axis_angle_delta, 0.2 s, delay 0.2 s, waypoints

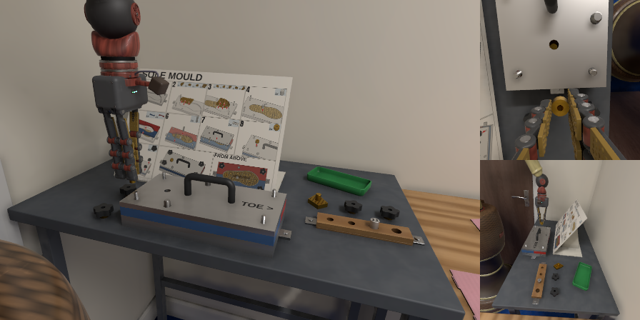R 505 71 94, 1 -1 -100, -100 7 -1, 20. Camera 17 -252 320, 92 19 -35, 21 -98 3

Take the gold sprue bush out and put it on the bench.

position: 0.3 7.8 -3.1; rotation: 0.81 0.31 0.50 0.3; gripper: 1.6
